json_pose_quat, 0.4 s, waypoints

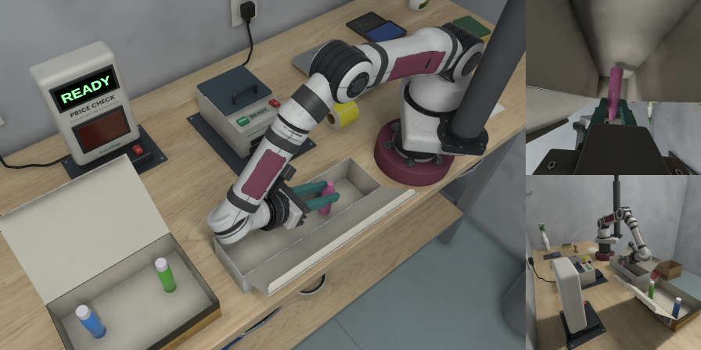R 189 189 84, -64 -64 -42, 71 -71 0, 23. Camera 235 715 791, 9 -61 -79, -99 -15 0
{"arm": {"position": [0.189, 0.189, 0.084], "rotation": [0.206, 0.779, 0.323, -0.496], "gripper": 0.023}}

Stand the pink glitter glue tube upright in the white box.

{"arm": {"position": [0.188, 0.187, 0.070], "rotation": [0.205, 0.778, 0.324, -0.497], "gripper": 0.021}}
